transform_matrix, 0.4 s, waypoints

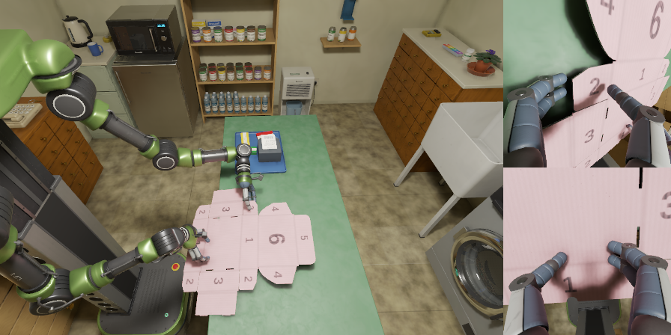R 445 -24 857, 44 -2 -90, -3 -100 1, 60, tips 0 -39 145, 12 38 147, -12 39 146. L 631 183 879, 20 -55 -81, -17 -83 52, 60, tips 0 39 145, 12 -38 147, -12 -38 147. Base. Camera 643 -489 1870, 0 67 -74, 100 -1 -1
right matrix: 0.899 -0.030 0.438 0.445 -0.025 -1.000 -0.018 -0.024 0.438 0.005 -0.899 0.857; gripper: 0.060; thumb: 0.000 -0.039 0.145; index: 0.012 0.038 0.147; middle: -0.012 0.039 0.146
left matrix: 0.964 -0.173 0.202 0.631 -0.035 -0.834 -0.550 0.183 0.264 0.524 -0.810 0.879; gripper: 0.060; thumb: 0.000 0.039 0.145; index: 0.012 -0.038 0.147; middle: -0.012 -0.038 0.147
base: 0.000 0.000 0.000

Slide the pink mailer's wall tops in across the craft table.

right matrix: 0.899 -0.030 0.437 0.450 -0.026 -1.000 -0.014 -0.026 0.437 0.001 -0.899 0.874; index: 0.012 0.038 0.146; middle: -0.012 0.037 0.147
left matrix: 0.964 -0.175 0.201 0.629 -0.036 -0.833 -0.552 0.157 0.264 0.525 -0.809 0.878
